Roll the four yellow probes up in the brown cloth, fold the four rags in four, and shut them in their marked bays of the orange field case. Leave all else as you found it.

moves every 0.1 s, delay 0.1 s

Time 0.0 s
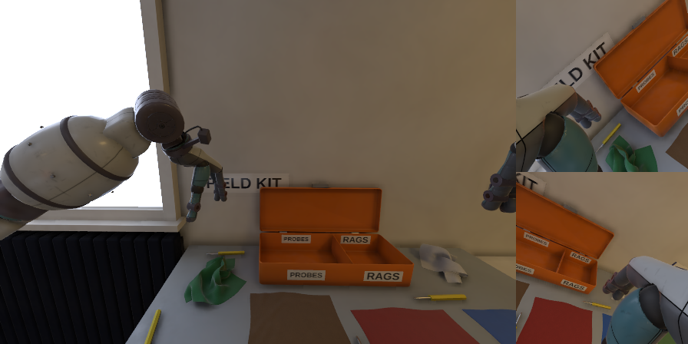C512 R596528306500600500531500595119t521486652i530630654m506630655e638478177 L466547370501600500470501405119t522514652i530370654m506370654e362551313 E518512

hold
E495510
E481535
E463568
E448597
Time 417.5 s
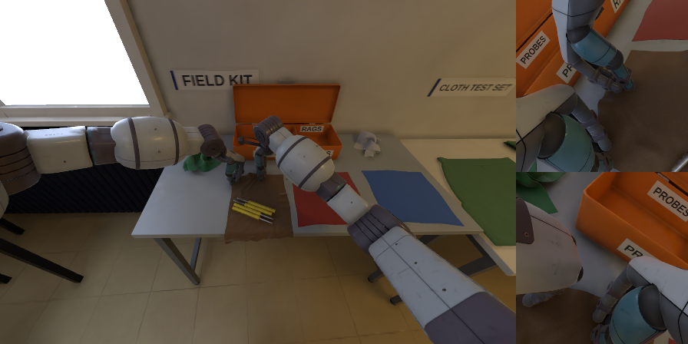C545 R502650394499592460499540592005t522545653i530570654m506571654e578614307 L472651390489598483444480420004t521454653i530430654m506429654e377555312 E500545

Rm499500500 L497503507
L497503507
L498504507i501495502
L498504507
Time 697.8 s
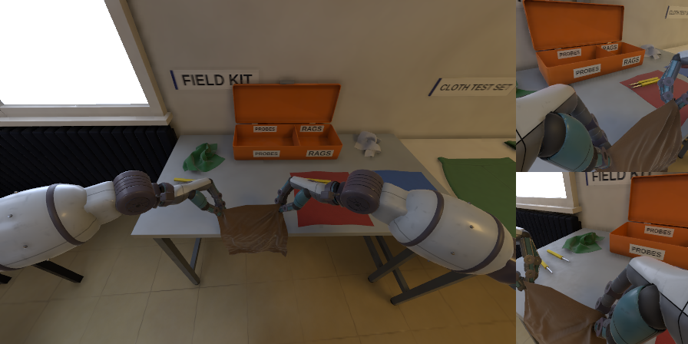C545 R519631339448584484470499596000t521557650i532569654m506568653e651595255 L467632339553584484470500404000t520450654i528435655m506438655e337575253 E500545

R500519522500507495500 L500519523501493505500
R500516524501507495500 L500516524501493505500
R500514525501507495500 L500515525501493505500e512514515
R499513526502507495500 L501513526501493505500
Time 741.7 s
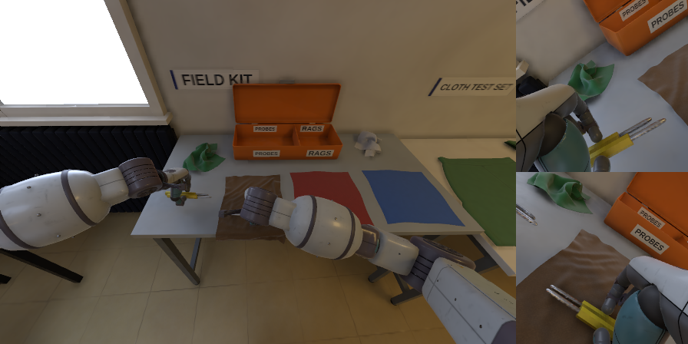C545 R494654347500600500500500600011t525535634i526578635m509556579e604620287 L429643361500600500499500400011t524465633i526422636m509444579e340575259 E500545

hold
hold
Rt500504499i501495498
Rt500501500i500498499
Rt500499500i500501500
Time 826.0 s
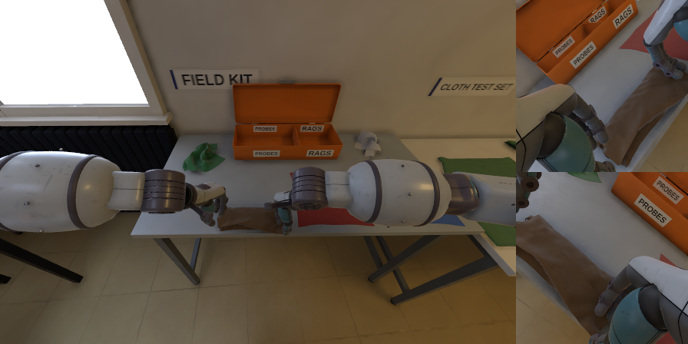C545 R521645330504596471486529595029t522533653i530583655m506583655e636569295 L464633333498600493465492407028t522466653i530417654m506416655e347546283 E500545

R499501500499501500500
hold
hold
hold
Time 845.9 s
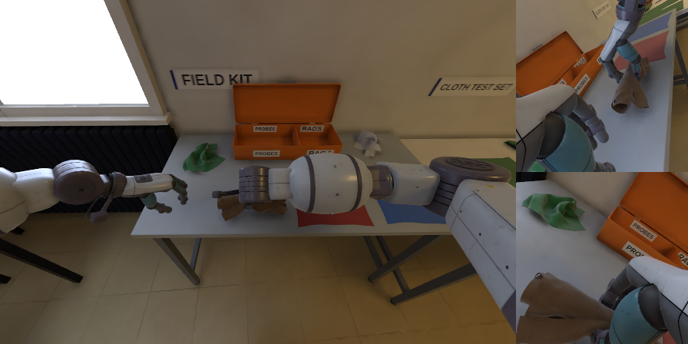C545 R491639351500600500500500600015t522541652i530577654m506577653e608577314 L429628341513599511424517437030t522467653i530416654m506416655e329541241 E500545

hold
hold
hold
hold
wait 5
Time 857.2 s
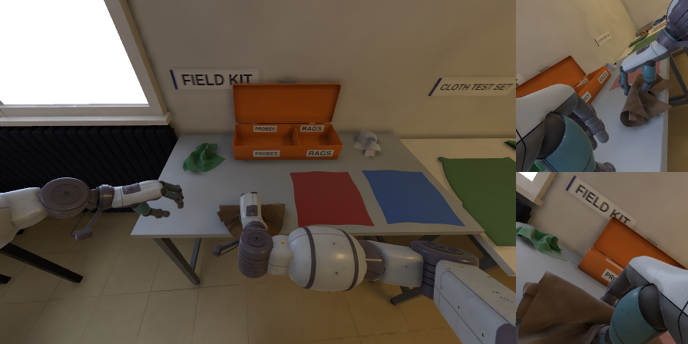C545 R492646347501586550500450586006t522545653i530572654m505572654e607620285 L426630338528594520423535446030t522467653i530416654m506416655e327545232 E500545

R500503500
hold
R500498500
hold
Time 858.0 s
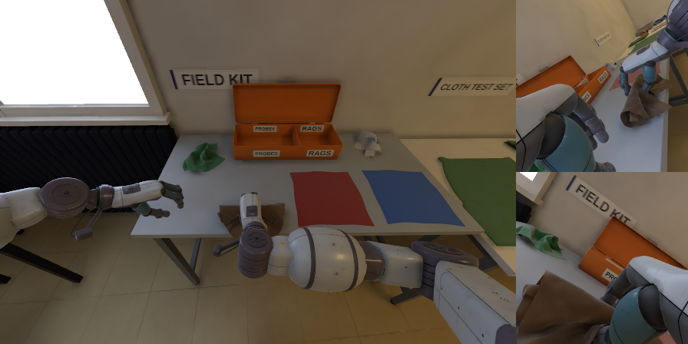C545 R492646347501586550500450586006t522545653i530572654m505572654e607620285 L426630338528594520423534446030t522467653i530416654m506416655e327545232 E500545

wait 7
R500500500i500494498
Rt501507498i500496499m501499500
Rt500501500i500501500m500502500
Rt500493501i500506501m500506501
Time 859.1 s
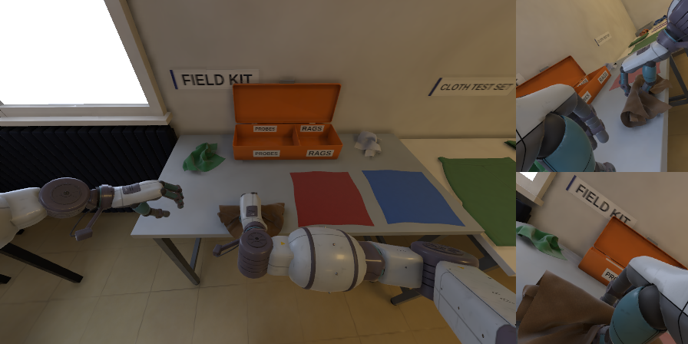C545 R492646347501586550500450586007t522545653i530572654m506572654e607620285 L426630338528594520423535446030t522467653i530416654m506416655e327545232 E500545

R500499499499500501500t500496501i500503501m500503501
Rt500493500i500505500m500504500
R500499499500499500500t500498500i500501500m500501500
Rt500495500i500504500m500504500
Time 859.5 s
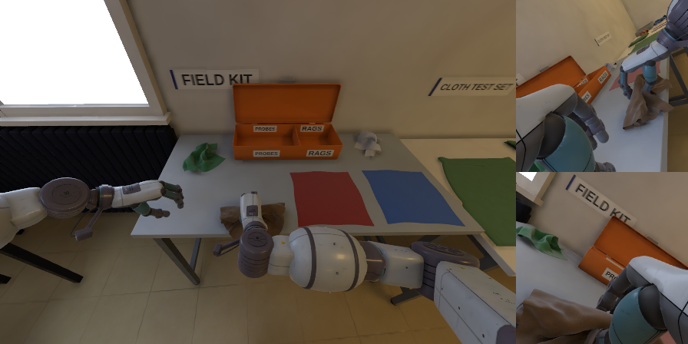C545 R492646347500587550501450587019t521538653i530577655m506577654e608620285 L426630338528594520423535446030t522467653i530416654m506416655e327545232 E500545

Rt500498500i500501500m500501500
Rt500497500i500504500m500504500
R500499500t500501500i500501500m500501500
R500499500501500500500t500498500i500504500m500504500
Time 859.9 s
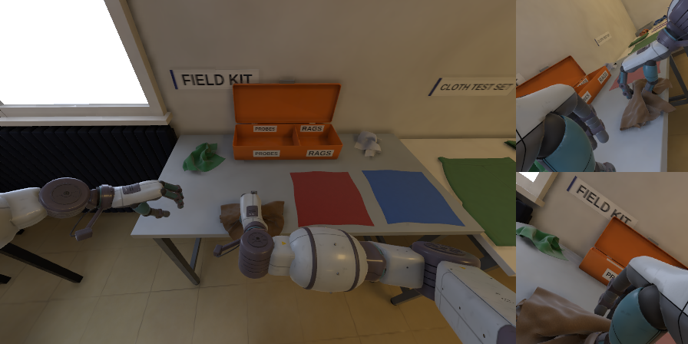C545 R492646347500587550500450587026t521534653i530581655m506580655e608620285 L426630338528594520423534446030t522467653i530416654m506416655e327545232 E500545

Rt500500499i500501500m500501500
R500500499t500496500i500504500m500504500
Rt500499500i500501500m500501500
Rt500496500i500503500m500504500
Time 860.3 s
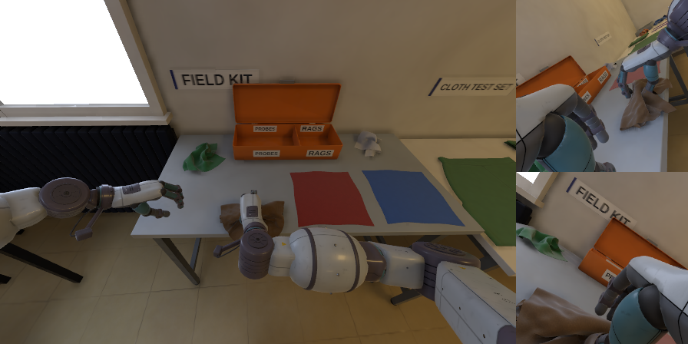C545 R492646346500586551500449586031t521532653i530584655m506584655e608620285 L426630338528594520423534446030t522467653i530416654m506416655e327545232 E500545

R500499500t500499500i500501500m500501500
R500499499t500496500i500504500m500504500
Rt500499500i500501500m500501500
R500500499501500500500t500496500i500504500m500504500
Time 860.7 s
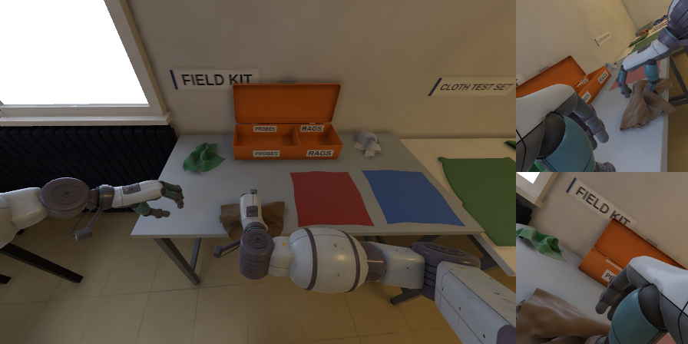C545 R492645346500586551500449586037t521529653i530587655m506587655e608620285 L426630338528594520423535446030t522467653i530416654m506416655e327545232 E500545

Rt500499500i500501500m500501500
R500500500t501496500i500504500m500504500
R500499500t501499500i500501500m500501500
Rt500496500i500504500m500504500
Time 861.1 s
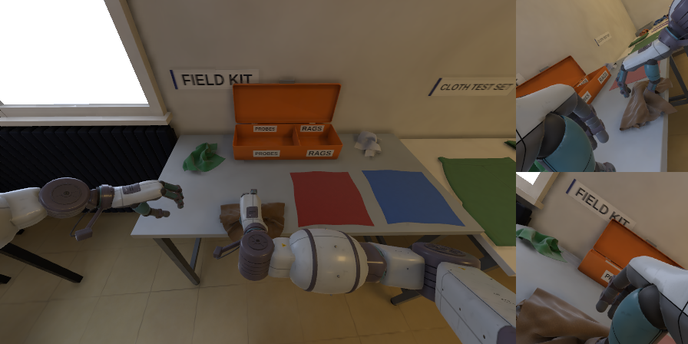C545 R492645346500586551500449586043t521526653i530590655m506590655e608620285 L426630338528594520423535446030t522467653i530416654m506416655e327545232 E500545

Rt500499500i500501500m500501500
Rt500496500i500504500m500504500
Rt500499500i500501500m500501500
R500499499501500500500t500496500i500504500m500504500
Rt500499500i500501500m500501500
Rt500496500i500503500m500503500
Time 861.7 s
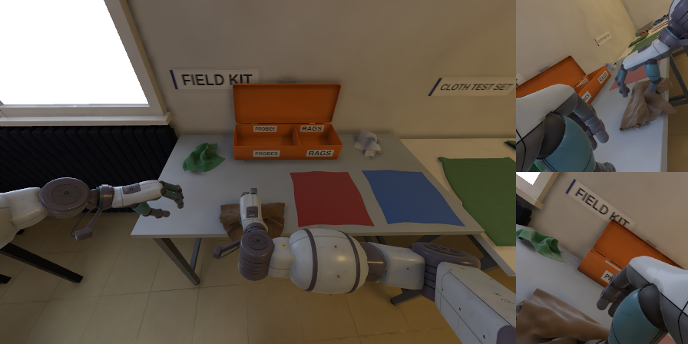C545 R492645346500586552500448586051t521523653i530594655m505594655e608620285 L426630338528594520423534446030t522467653i530416654m506416655e327545232 E500545

Rt500499500i500501500m500501500
Rt500496500i500504500m500504500
R500499500t500493500i500506500m500506500
Rt500493500i500507500m500506500
hold
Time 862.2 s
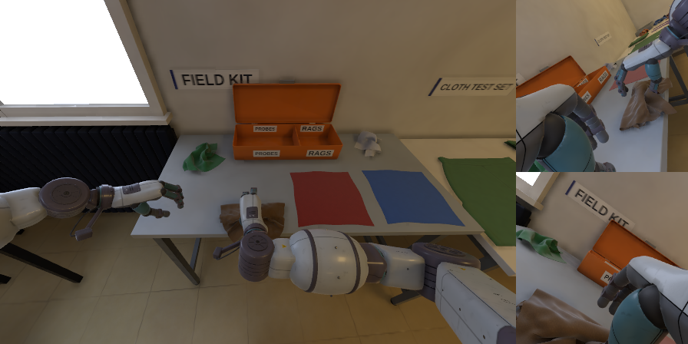C545 R492645346500585552500448585061t521517653i530599655m505599655e608620284 L426630338528594520423535446030t522467653i530416654m506416655e327545232 E500545

hold
hold
hold
R500500498502500500500t501499500i500499500
R500500496503500500500t501498500i499500500m500501500
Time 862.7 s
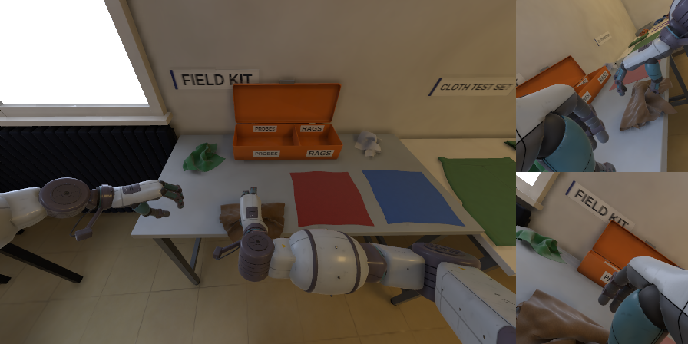C545 R492644346500585553500447585069t521513653i530603655m505603655e608620284 L426630338528594520423535446030t522467653i530416654m506416655e327545232 E500545

R500500493504500500500t500498500i500501500m500502500
R500499491506500500500t500498500
R500499489508500500500t500496500i500503500m500503500e500504496
R499499487509501500500i500501500m500501500e499504496
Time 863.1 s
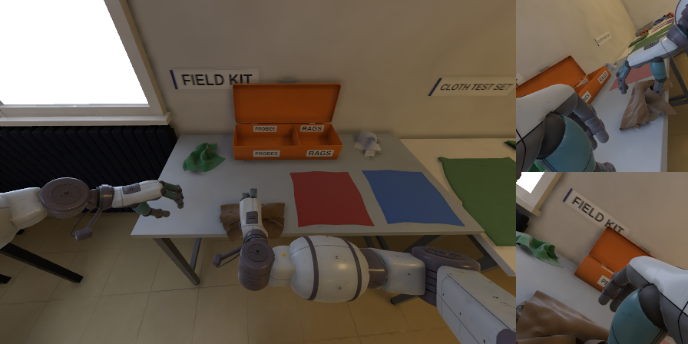C545 R492644343500581558500442581071t521513653i530604655m505604655e608621283 L426630338528594520423535446030t522467653i530416654m506416655e327545232 E500545

R499498487508501500500t500494500i500502500m500502500
R499498486508500500500
R500498487507500500500t500494500i500502500m501502500
R500498487507500500500t500494500i500502500
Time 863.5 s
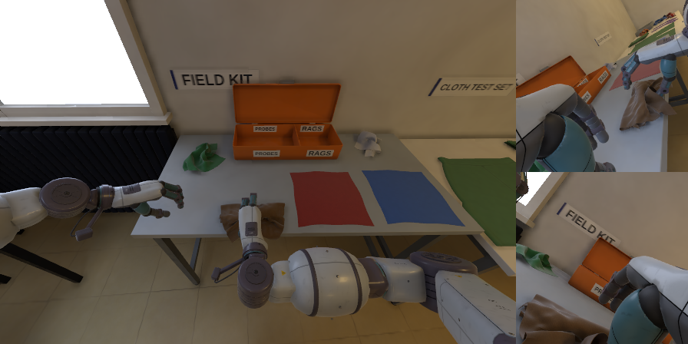C545 R491643338500574567500433574076t521510653i530606655m505607655e608623281 L426630338528594520423535446030t522467653i530416654m506416655e327545232 E500545

R499498487506500500500
R499498486506500500500m500501500e499504496
R500497487505500500500e499503497
R500497488504500500500t500501500e500503497
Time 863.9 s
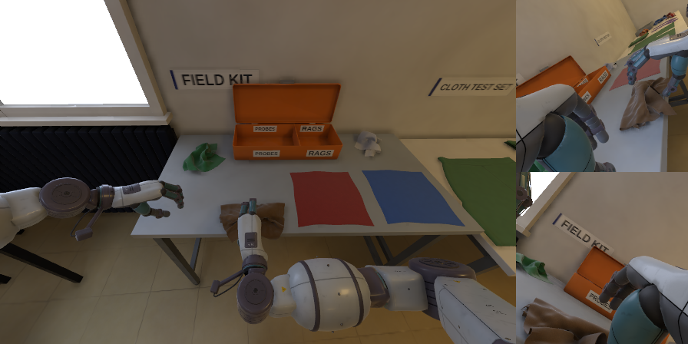C545 R491641332500567574501426567083t521504653i530608655m506608655e608625278 L426630338528594520423535446030t522467653i530416654m506416655e327545232 E500545

R500497489503500500500t500503500e499503497
R500498490503500500500
R500498493t500502500
R500499496501500500500
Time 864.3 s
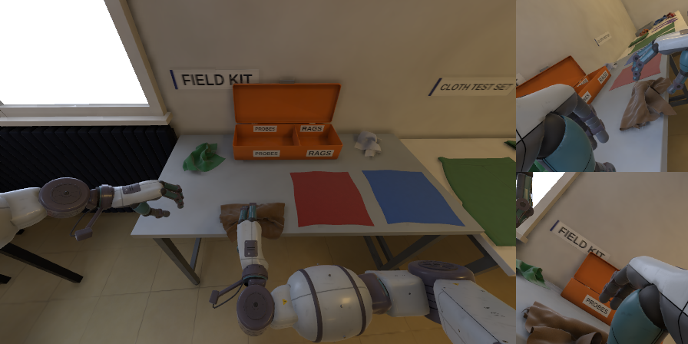C545 R491640328500565576501424565081t521507653i530608655m506608655e608626277 L426630338528594520423535446030t522467653i530416654m506416655e327545232 E500545

R500499499501500500500
hold
R500500500
hold
Lt500501500m500499500
R501500499500499500500 L502501498501499499500
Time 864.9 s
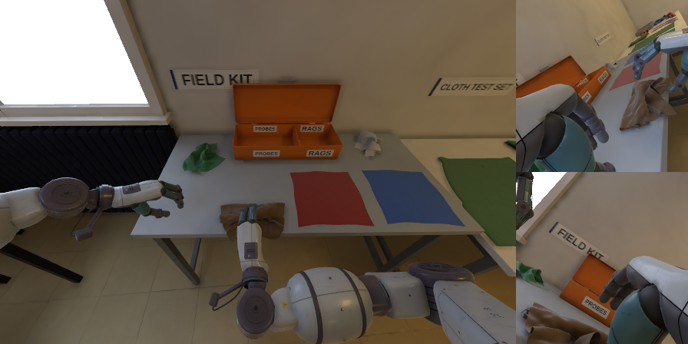C545 R491640328500564577501423564080t521507653i530608655m506608655e608627276 L426630338528594520423535446030t522467653i530416654m506416655e327545232 E500545

R503501498501498500500 L505502495502498498500t500502500i500498500m500498500
R506502497502497500500 L510504491504496496500t500503500i500497500m500498500
R507502495502497500500 L513505489505495495500
R505501496501497500500 L509504492503496496500
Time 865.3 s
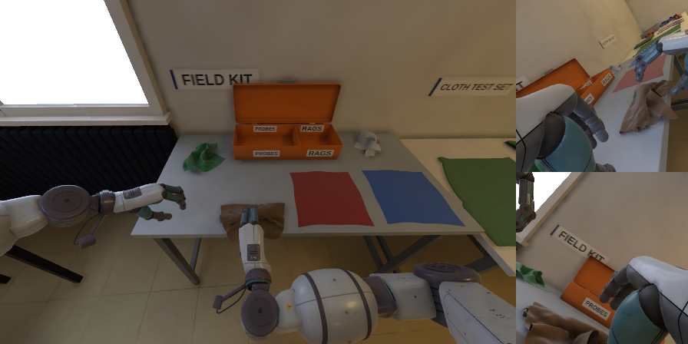C545 R493640327498563578499422563080t521507653i530608655m506608655e610626275 L429631336531592525426539445035t521469653i530414654m506414655e327545231 E500545

hold
R500500501
L500501500500500500500
Le501503497
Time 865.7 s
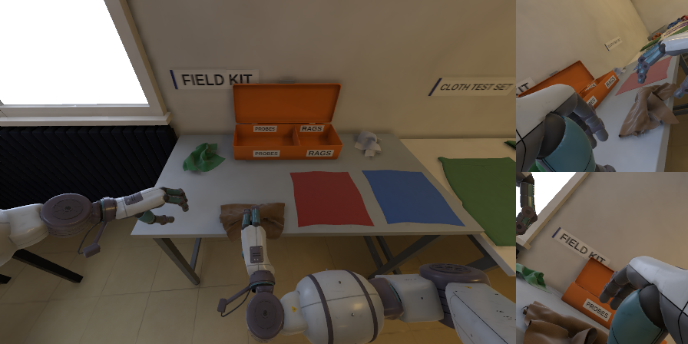C545 R494640326496562578497422562080t522507653i530608655m506608655e613624274 L431632335533591527429542444036t521470653i530413654m506414655e327546229 E500545

hold
hold
L500499501
Le500503497
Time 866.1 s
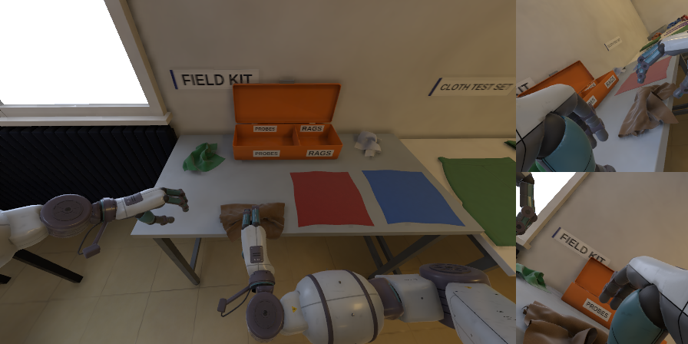C545 R494640326496562578497422562080t521507653i530608655m506608655e613624275 L431632335532591527429542444036t521470653i530413654m506414655e327546229 E500545

Re499499502
Le501504496
hold
hold
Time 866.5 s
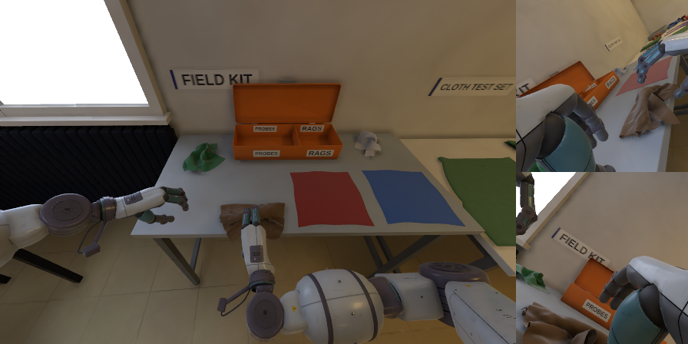C545 R494640327496562578497422562080t522507653i530608655m506608655e613624275 L431632335533591527429542444036t521470653i530413654m506414655e327547228 E500545

hold
hold
Le501504497
hold
